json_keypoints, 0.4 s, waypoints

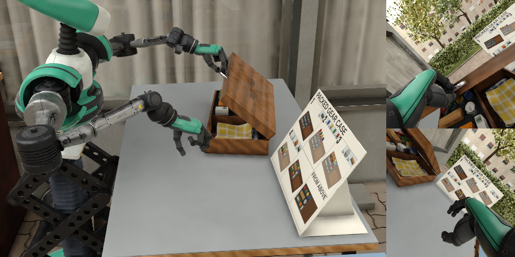R 450 -230 986, 11 3 -99, 95 30 11, 46, tips 15 16 124, 24 78 126, 7 77 125, -10 40 66, -21 39 59. L 556 240 1057, 45 -5 -89, -89 9 -45, 0, tips 16 -42 124, 23 -51 124, 7 -47 123, -10 -43 56, -22 -42 51. Base. Camera 501 -1475 1702, -3 89 -46, 100 2 -3
{"right": {"points": [437.4, -233.2, 1105.4, 419.1, -239.5, 982.5, 481.5, -219.7, 989.9], "thumb": [14.8, 16.5, 124.4], "index": [23.8, 77.5, 125.6], "middle": [6.6, 77.3, 125.3], "ring": [-9.9, 40.3, 65.9], "little": [-21.1, 39.3, 59.2]}, "left": {"points": [502.1, 246.2, 1163.9, 547.2, 241.1, 1052.4, 565.0, 239.2, 1061.4], "thumb": [16.1, -42.4, 123.7], "index": [22.6, -50.5, 124.4], "middle": [6.6, -46.9, 123.3], "ring": [-10.1, -42.8, 55.8], "little": [-21.9, -41.9, 50.9]}, "base": [0.0, 0.0, 0.000]}

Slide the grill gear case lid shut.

{"right": {"points": [437.5, -233.2, 1105.6, 419.0, -239.7, 982.6, 481.9, -219.7, 990.0], "thumb": [14.8, 15.7, 124.5], "index": [24.2, 77.7, 125.5], "ring": [-10.0, 40.2, 66.0], "little": [-21.6, 39.3, 59.6]}, "left": {"points": [469.0, 250.2, 1116.7, 513.3, 245.1, 1004.8, 531.4, 243.1, 1013.9], "thumb": [17.8, -60.7, 115.6], "index": [21.0, -43.0, 121.2], "middle": [5.2, -40.9, 119.6], "ring": [-10.3, -42.5, 56.0], "little": [-21.5, -41.9, 50.9]}}
